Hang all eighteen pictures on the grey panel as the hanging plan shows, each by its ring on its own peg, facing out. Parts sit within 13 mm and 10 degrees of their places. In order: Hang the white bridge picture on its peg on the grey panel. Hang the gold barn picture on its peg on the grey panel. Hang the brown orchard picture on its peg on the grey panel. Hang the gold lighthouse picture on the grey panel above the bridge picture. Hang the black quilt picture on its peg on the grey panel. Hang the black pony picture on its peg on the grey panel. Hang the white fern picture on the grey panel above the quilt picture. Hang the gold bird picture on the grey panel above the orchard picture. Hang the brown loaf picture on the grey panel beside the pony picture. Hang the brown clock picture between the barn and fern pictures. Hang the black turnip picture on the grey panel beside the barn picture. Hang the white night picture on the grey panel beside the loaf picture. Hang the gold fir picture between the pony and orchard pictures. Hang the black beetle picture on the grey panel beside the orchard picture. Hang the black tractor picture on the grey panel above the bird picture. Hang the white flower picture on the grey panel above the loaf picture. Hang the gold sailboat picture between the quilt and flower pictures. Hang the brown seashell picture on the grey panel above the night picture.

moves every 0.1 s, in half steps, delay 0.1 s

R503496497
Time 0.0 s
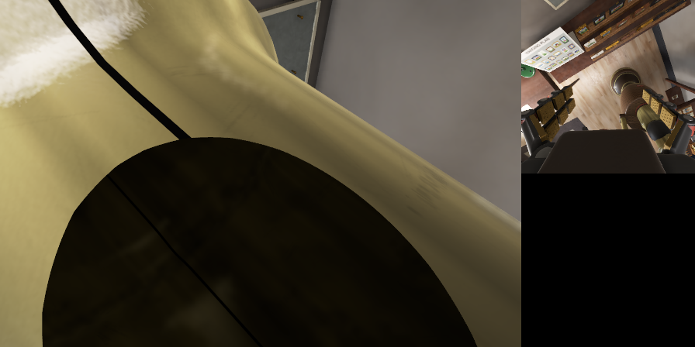C551 R468576281500600500599500517132e543532212

B502497504
B507489514
B513479527
B520468540
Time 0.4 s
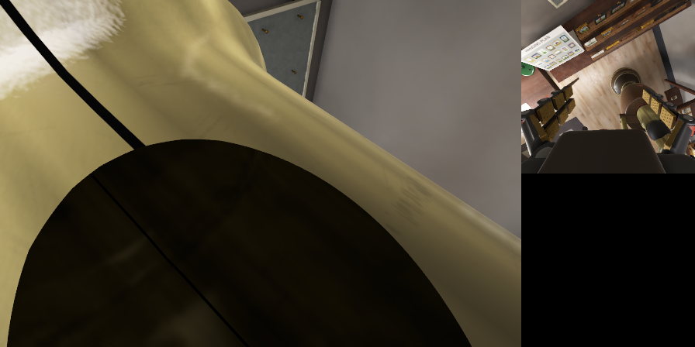C551 R467576280500600500598500520132e544532214

B527460551
B532453560
B535449566
B536447569
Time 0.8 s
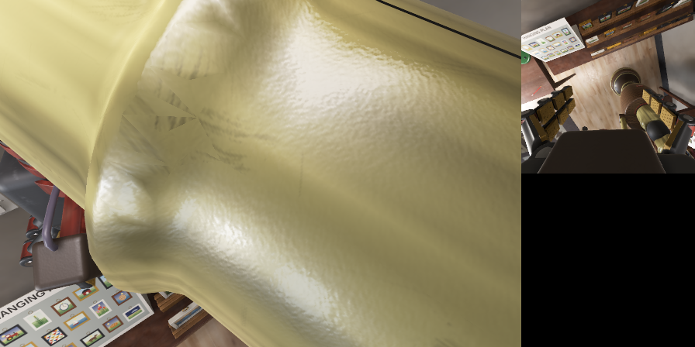C551 R471576281500600500594500535132e555532225

B536447569
B535449566
B532453560
B526460551
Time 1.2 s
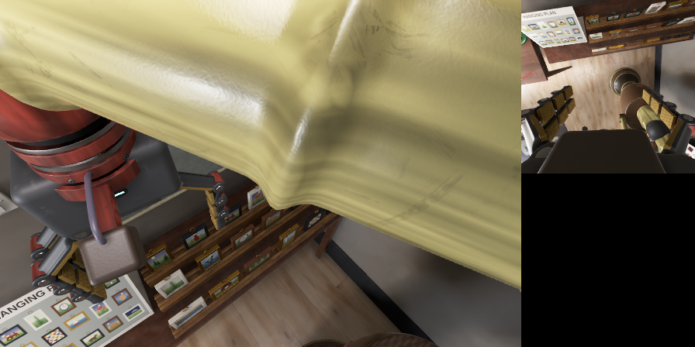C551 R473576280500600500585500553132e566532243

B520469539
B514479526
B507490513
hold
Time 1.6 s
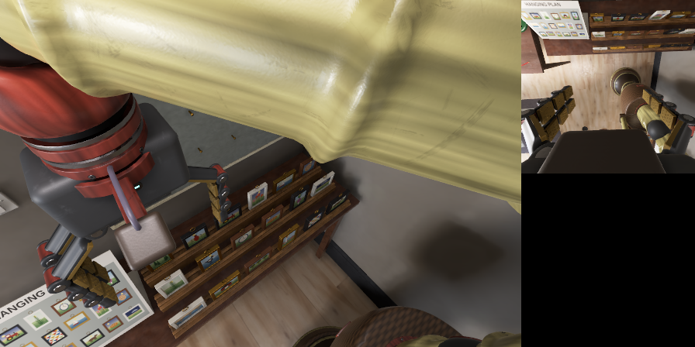C551 R474576281500600500579500561132e572532254

R501498496
hold
hold
hold
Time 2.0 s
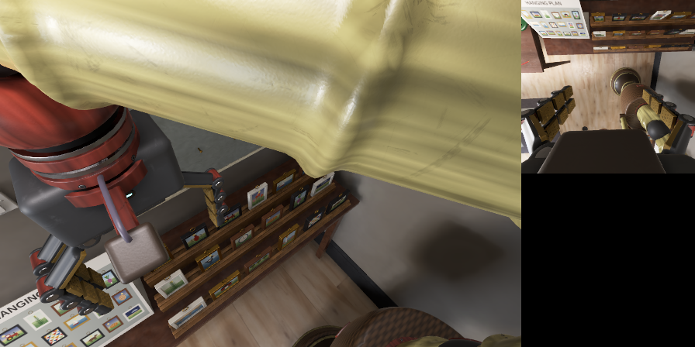C551 R473576280500600500579500561132e572532255

hold
hold
hold
R497504505501500504500
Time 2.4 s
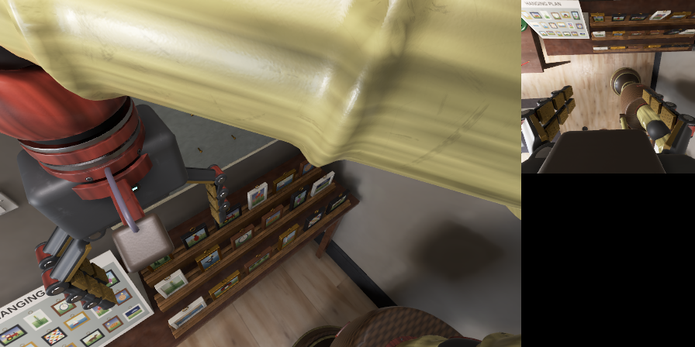C551 R474576280500600500579500561132e572532255

R490516515502498508500
R479534529505496515500
R470548540507494525500
R467554543511490530500
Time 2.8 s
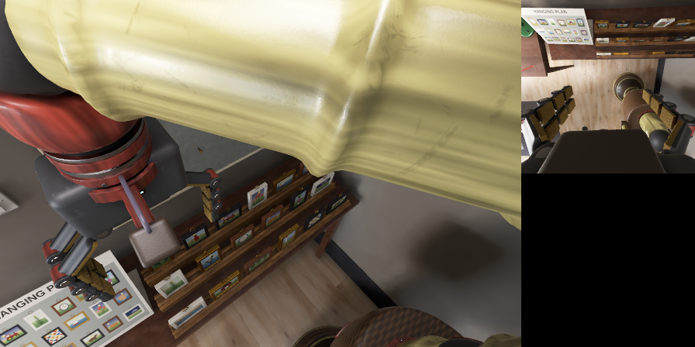C551 R469582285492600502578505563132e573532255

R466558539514488533500
R467558535517488535500
R470556532519488534500
R471556529518488532500
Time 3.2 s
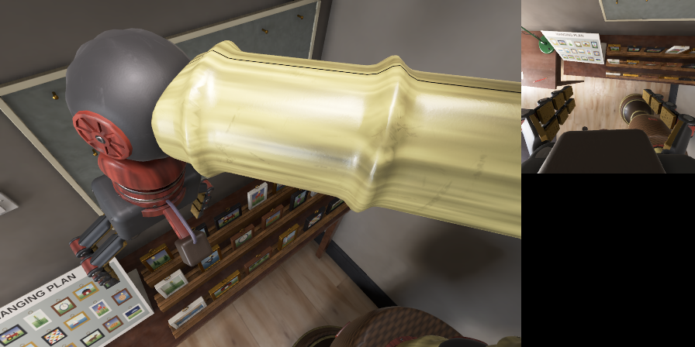C551 R462593292472596509571514569132e581532254

R474556526518488532500
R476556524520488532500
R479556521522488531500
R480558518524488531500
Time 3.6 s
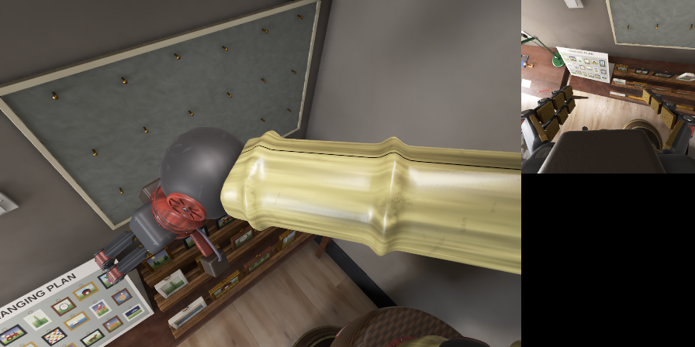C551 R455608299449584518559520578132e587532252

R482560516524488531500
R484562511523488529500
R486564508523488529500
R487568506525490528500
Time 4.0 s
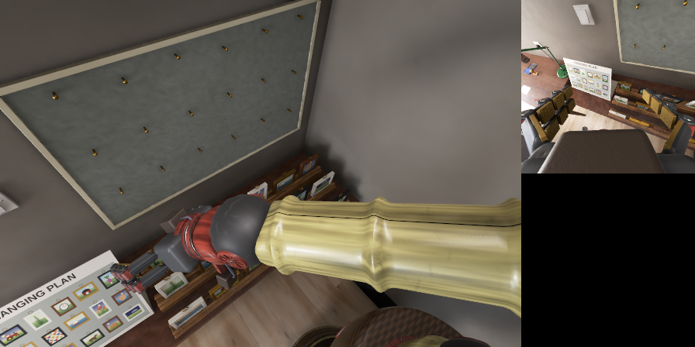C551 R451620302433570524550518585132e589535251

R489572505525490528500
R490576501525490528500
R493582498525490528500
R495592491524494526500
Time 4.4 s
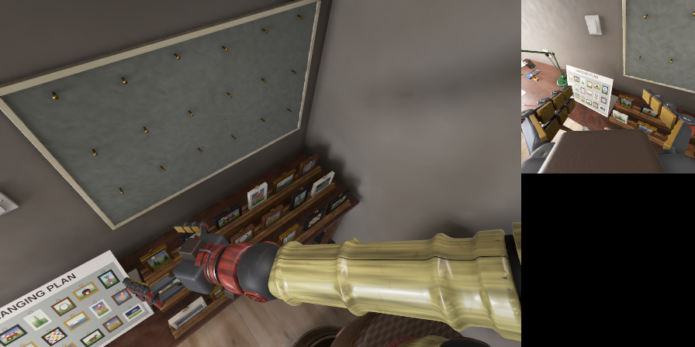C551 R447638303418548530539510591132e582539254

R498600486524500524500
R501606483523510520500
R503608482517518516500
R507608481511526509500
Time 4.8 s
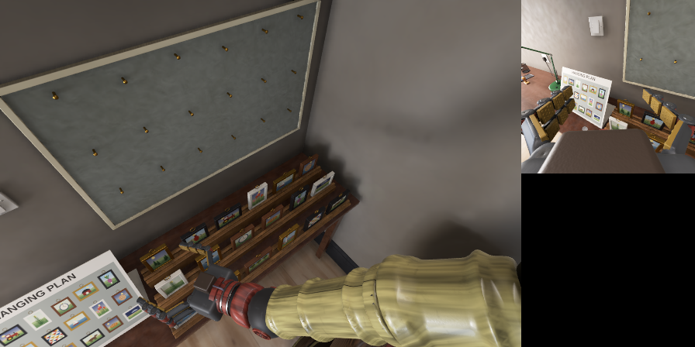C551 R445659301413530539541502591132e563549259

R510608478506532505500
R512608476504536501500
R513608475502536499500
R514608477502534499500
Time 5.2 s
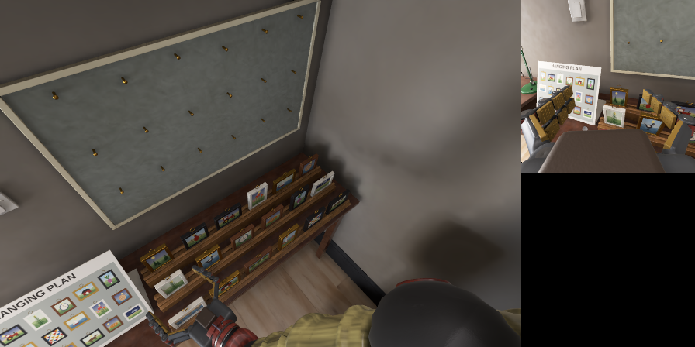C551 R446683296424526560562500579132e539565254

R514606477500532500500
R514608477500528500500
R513606480500520500500
R509606483500512500500
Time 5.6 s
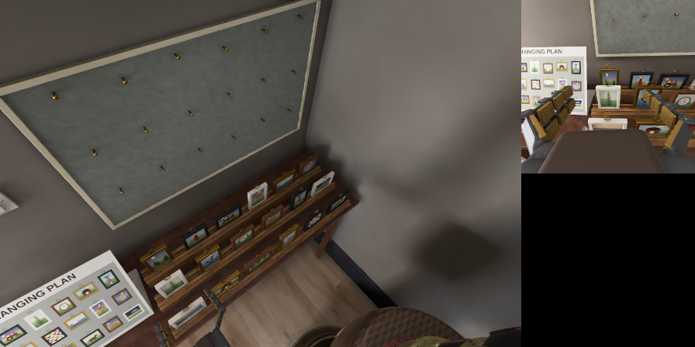C551 R448704292438526574576500564132e520586244

R508602485
R507590488
R506574492
R503550495
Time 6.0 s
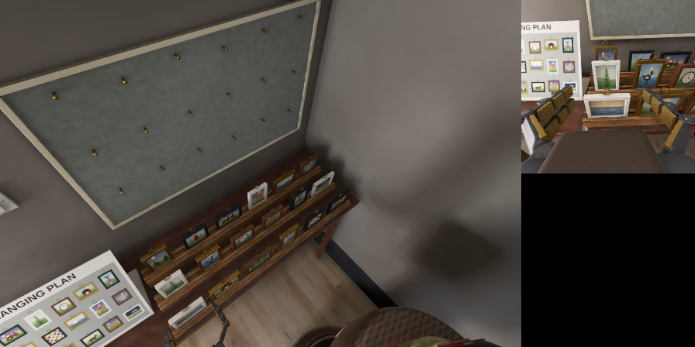C551 R449728289442525578580500560132e510606238

R503528497
R502510499
hold
hold
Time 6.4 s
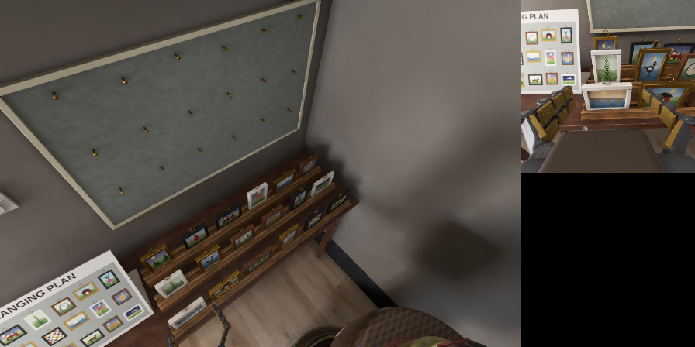C551 R449734288442526577580500560132e508614237

hold
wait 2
R504494499
R504492499
hold
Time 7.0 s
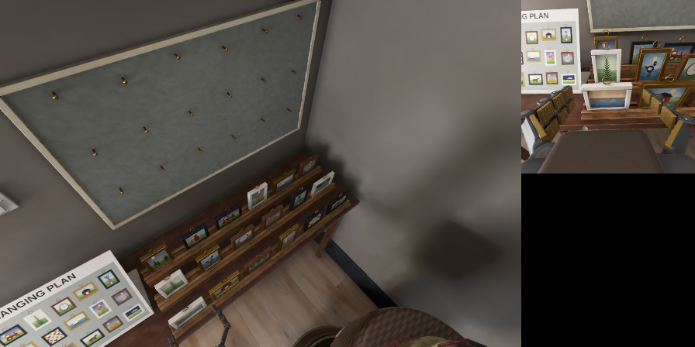C551 R449734288442526577580500560132e508613238

hold
hold
R496506507
R489516514
R482528524
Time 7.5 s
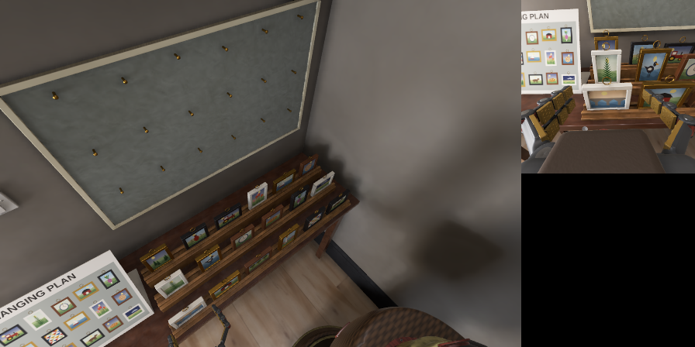C551 R449734289442526577580500560132e507614238

R478530530
R479524527
R485512521500500500476
R493502512
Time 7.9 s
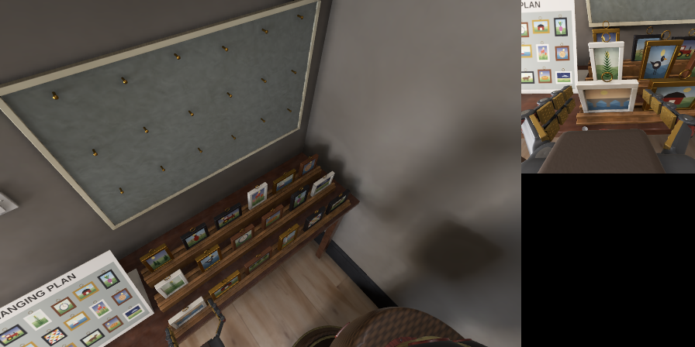C551 R444741294442526577580500560132e504621243

R500498506
hold
R502496499
hold
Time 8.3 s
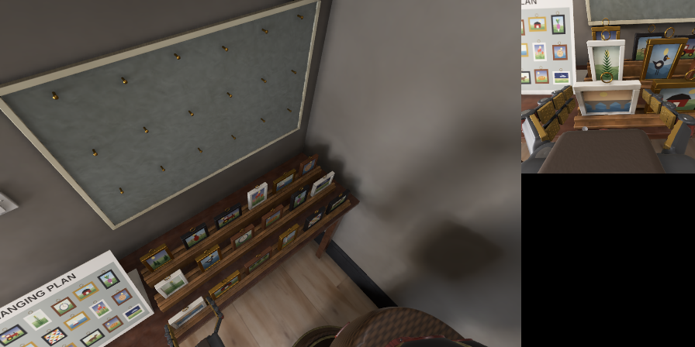C551 R443742296442526577580500560131e504622244

hold
hold
hold
R502484499
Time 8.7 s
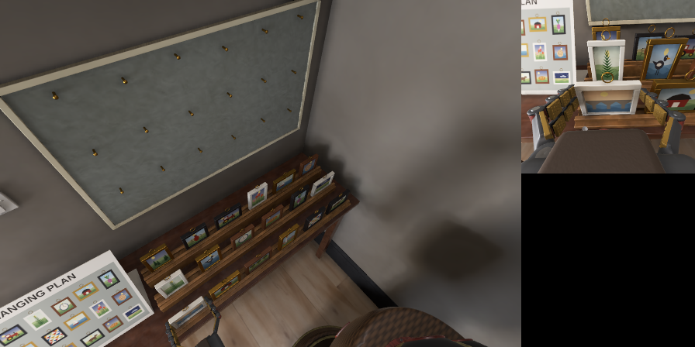C551 R443742296442526577580500560119e504622244

R502468501
R501442502
R499420504
R493400512
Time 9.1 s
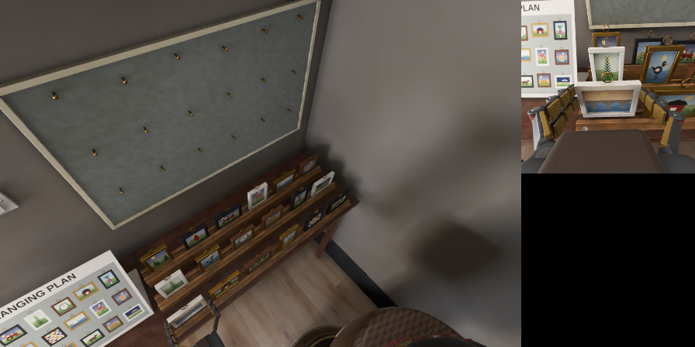C551 R443736296442526577580500560119e505616245

R486392523
R477392536
R473396543501502502500
R471400548
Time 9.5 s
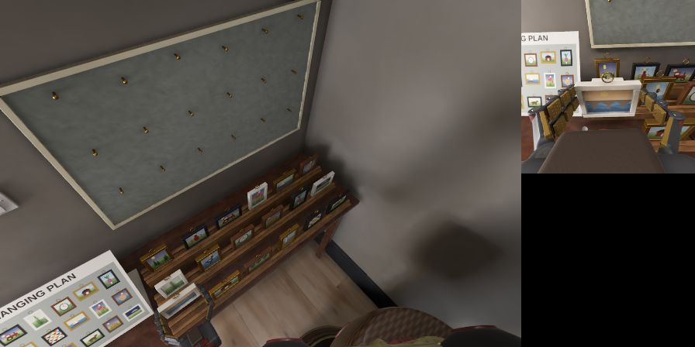C551 R440717300442526577580500561119e512597248

R467402551
R465408556
R461410560
R459412560
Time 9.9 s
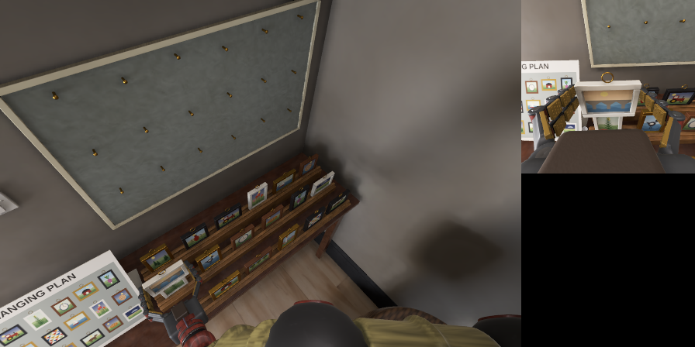C551 R432695312442526577580500560119e518583255

R460414562
R461416564
R459418566
R457418567
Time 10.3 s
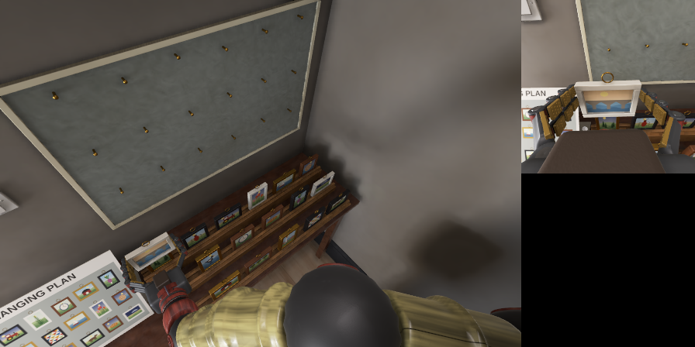C551 R423677326442526577580500560119e523574262

R456422569
R454424570
R455426572
R455428572
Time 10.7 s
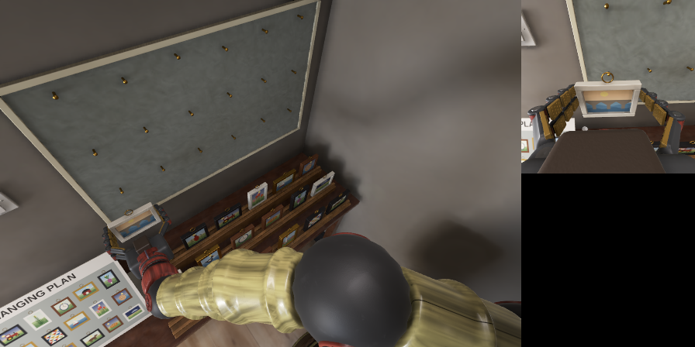C551 R413662341442526577580500560119e525569268

R456430569
R462442561
R469452551
R479466535
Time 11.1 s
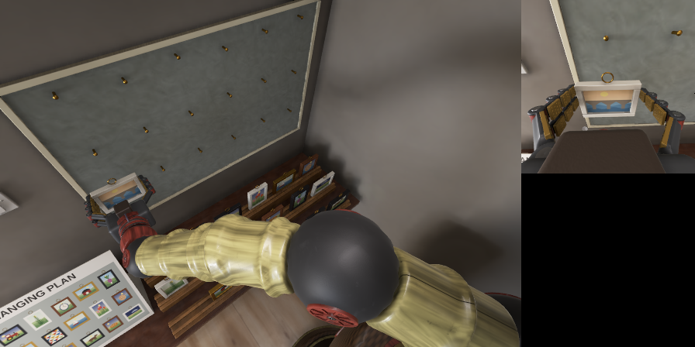C551 R403648355442526577580500560119e523568274

R489478520
R496488507
hold
hold
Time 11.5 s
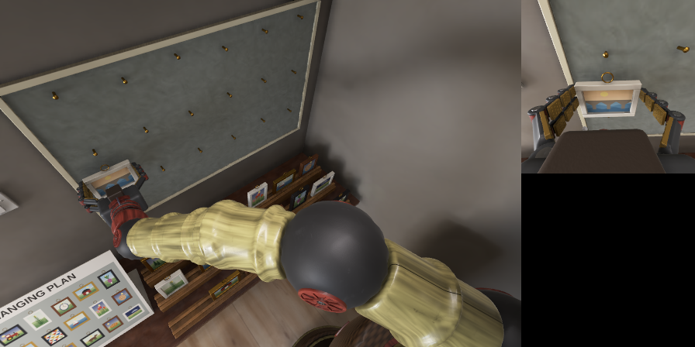C551 R399643361442526577580500560119e522569276

hold
hold
R506496500
hold
R506496498
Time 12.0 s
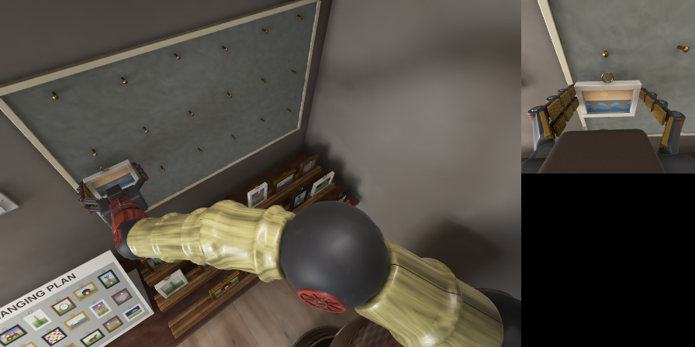C551 R399644361442526577580500560119e522569276

hold
hold
hold
R501486502
R497474505
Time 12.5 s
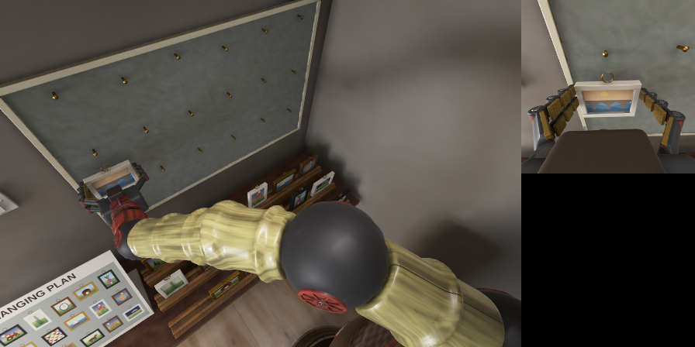C551 R399644361442526577580500560119e522569276

R495462510
R491460513
R489466514
R490478515
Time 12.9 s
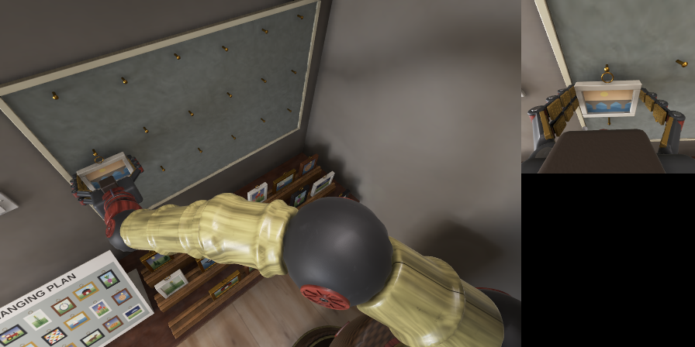C551 R397637363442526577580500560119e523567277

R491486517
R491492517
R493498512
R497500509
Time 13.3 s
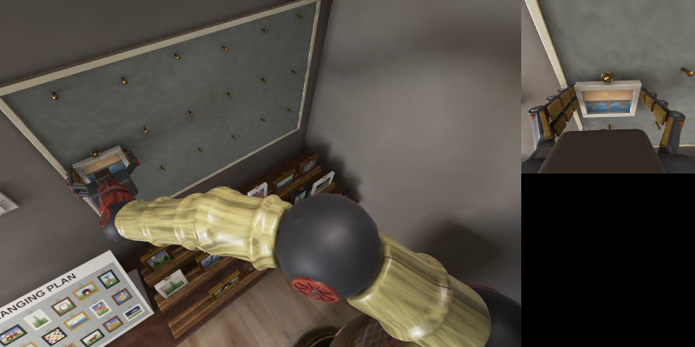C551 R394635367442526577580500560119e521568279

R501502504
R502502501
hold
hold
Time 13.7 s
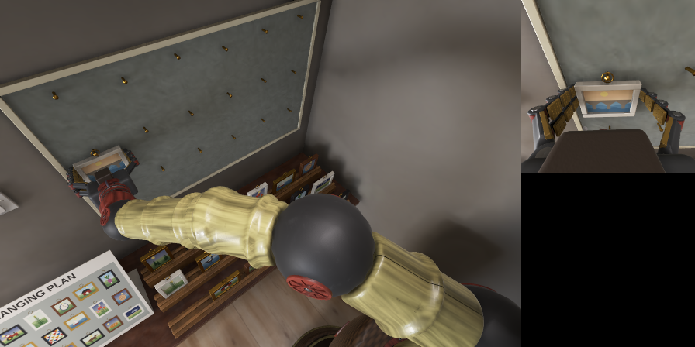C551 R393637368442526577580500560119e520569279

hold
hold
R504496499500500500512
hold
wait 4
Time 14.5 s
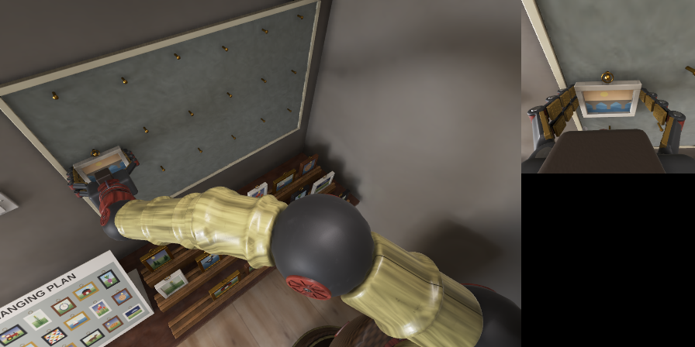C551 R393637368442526577580500560121e520570279

R504496501
hold
R506496498
R510496491
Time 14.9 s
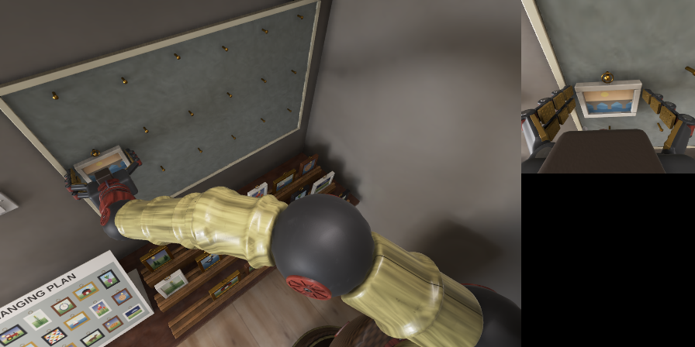C551 R393637368442526577580500560131e520570280

R519496480
R534498461
R548504444
R562518436
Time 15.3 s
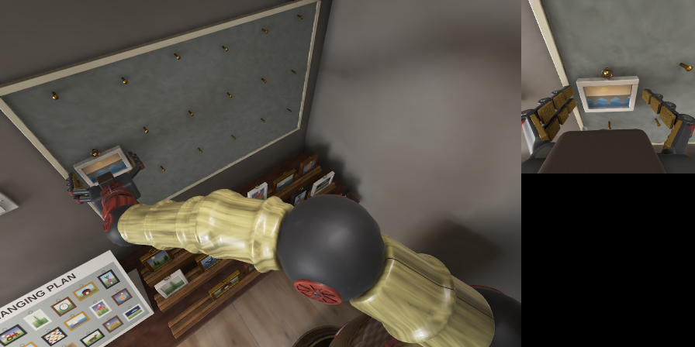C551 R395637365442526577580500560131e523567277

R570536435
R572550439
R571556445
R572560447
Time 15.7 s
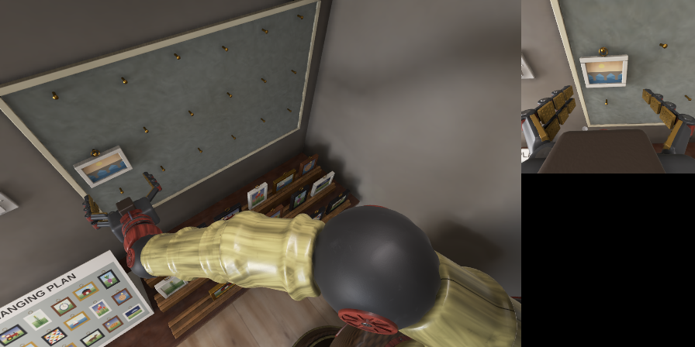C551 R408643352441525577580500561131e530562271

R572564447
R573566451
R572568454
R570570454
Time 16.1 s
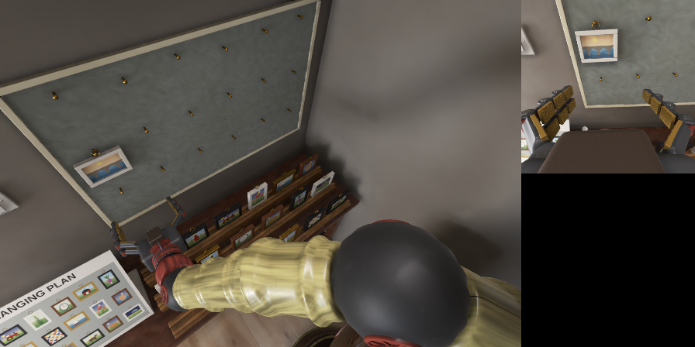C551 R425658339442526577580500560131e533563267

R568572455
R568572457
R567572459
R568572461
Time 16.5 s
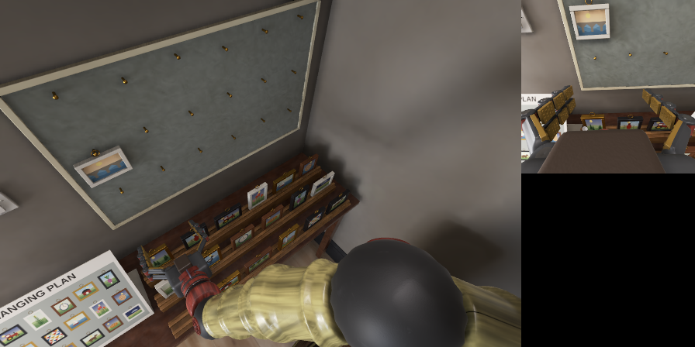C551 R439674330442526577580500560131e533567264

R566574462
R566576462
R564578464
R563580467
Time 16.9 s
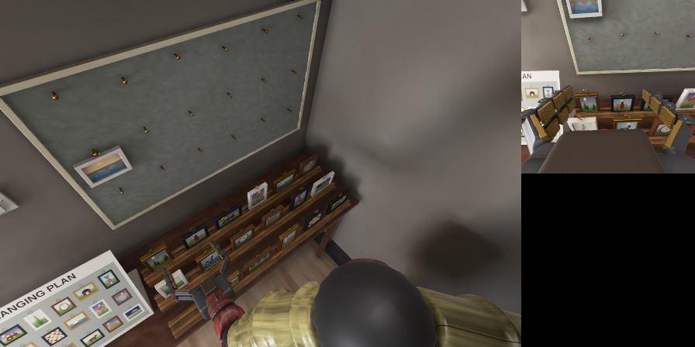C551 R452690321442526577580500560131e529575261

R562580469
R560582470
R558584472
R556586477
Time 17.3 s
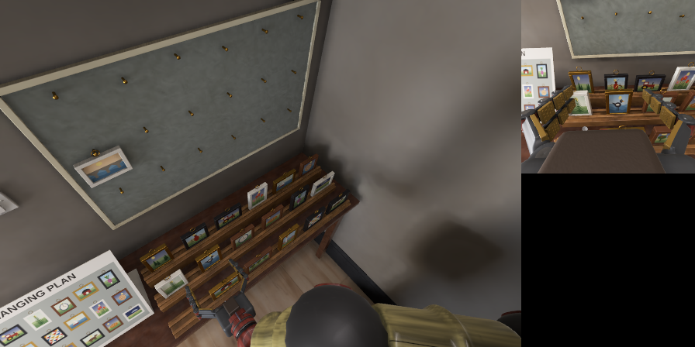C551 R465708314442526577580500560131e522588259

R551584481
R544574487
R535562492
R522542496
